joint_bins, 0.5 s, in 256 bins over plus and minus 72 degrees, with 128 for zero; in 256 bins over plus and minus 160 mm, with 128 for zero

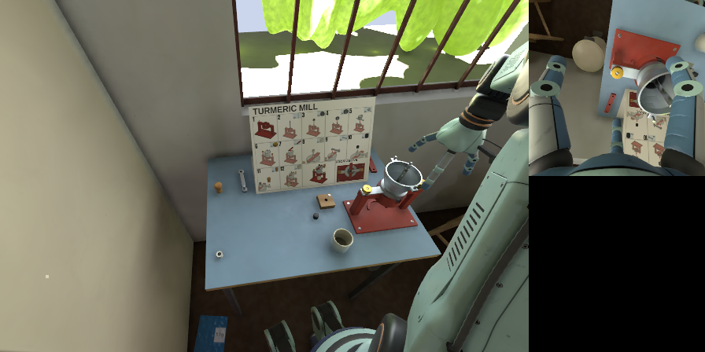R joints 56 19 95 10 61 -120, 277 -404 208, 0 0 -100, 51 86 0, 142, tips 0 -83 147, 70 41 147, -70 41 147. Torso joints 192. Base. Camera 49 183 676, 60 -23 -77, -35 -94 0

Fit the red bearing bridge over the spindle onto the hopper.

128 127 120 127 137 130 205 128 142 128 115 121 128 140 121 128 128 128 128 128
